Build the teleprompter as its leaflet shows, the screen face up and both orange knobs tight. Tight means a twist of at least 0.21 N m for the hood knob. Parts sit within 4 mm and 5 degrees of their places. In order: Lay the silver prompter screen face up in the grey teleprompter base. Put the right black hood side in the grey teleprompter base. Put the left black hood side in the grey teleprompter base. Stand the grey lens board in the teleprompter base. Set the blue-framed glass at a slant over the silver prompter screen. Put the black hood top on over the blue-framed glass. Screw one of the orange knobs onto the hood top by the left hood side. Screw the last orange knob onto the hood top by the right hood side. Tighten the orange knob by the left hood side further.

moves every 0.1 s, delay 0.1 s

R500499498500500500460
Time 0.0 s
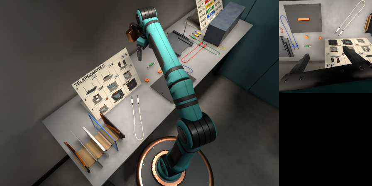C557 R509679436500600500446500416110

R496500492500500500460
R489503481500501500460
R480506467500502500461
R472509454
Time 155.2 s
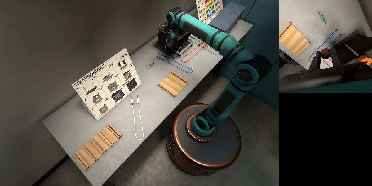C557 R557715499499600500463500593031

R531466555501479500500
R533473557500479499500
R535481559500479499500
R537487560501479499500
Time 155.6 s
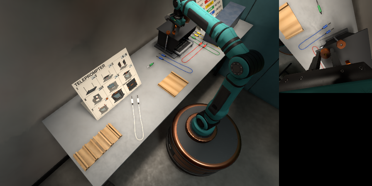C557 R567704517499600499441500581031

R538492561501479500500
R538495561501479500500
R538497561501479500500
R538497561501479499500
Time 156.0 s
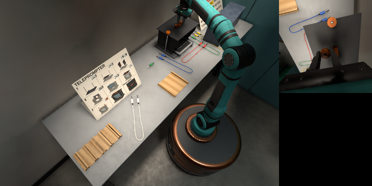C557 R580702537499600499424500564031

R538495560501479499500
R538494560501479499500
R537493558501480500500
R535493555501481500500
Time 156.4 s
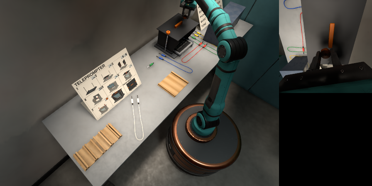C557 R592700558500600500410500544031

R529494545500484500500
R522495534500484500500
R513497520501469500500
R506497509501451500500
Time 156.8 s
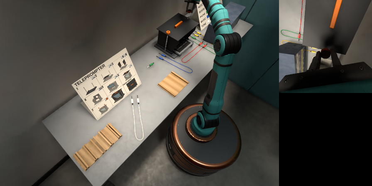C557 R602699573499600500403500525031

R502498501501435500500
R501498499501430500500
R501499499500428500500
R501498499500428500500
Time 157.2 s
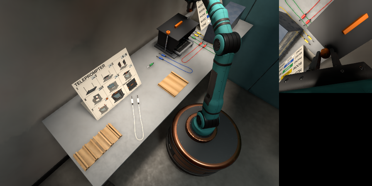C557 R602699574500600500410500456031

R500498498500428500500
R500498498500428500500
R500498498500428500500
R500499499500428500500
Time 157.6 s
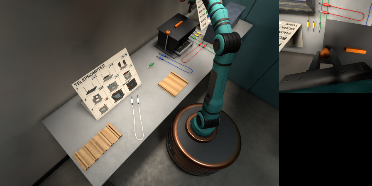C557 R603699574500600500471500404031

R500499499500427500500
R500499499500427500500
R501498498500427500500
R501498498500428500500
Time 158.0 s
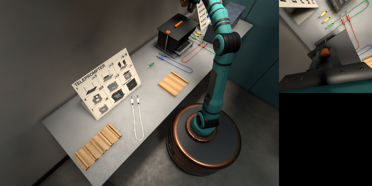C557 R602699574500600500552500415031

R501498498500428500500
R500498499500432500500
R500498499500451500500
R500498499500473500500
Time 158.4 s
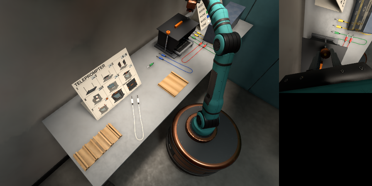C557 R603699574499600500598501479031

hold
hold
hold
hold
R500502498501499500500
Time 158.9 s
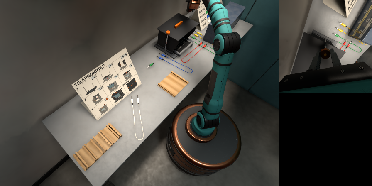C557 R602699574500600500600500493031

R500506498
R500514498
R500520497
R500524497
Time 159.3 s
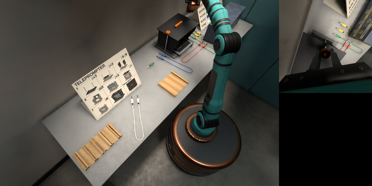C557 R602702574500600500600500494031

R500523497
R500519498
R501515499
R501510499
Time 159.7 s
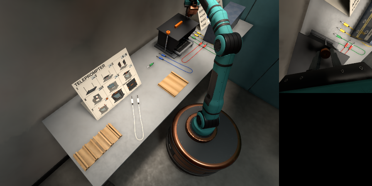C557 R602710574500600500600500494031

R501508499
R500506498
R500504498
hold
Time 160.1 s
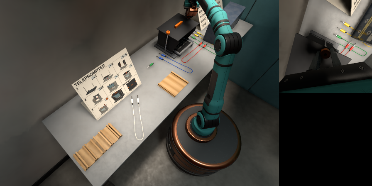C557 R602713574500600500600500494031

R500500499500500500500
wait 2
R500500499500523500500
R500500499500546500500
R500500499500566500500
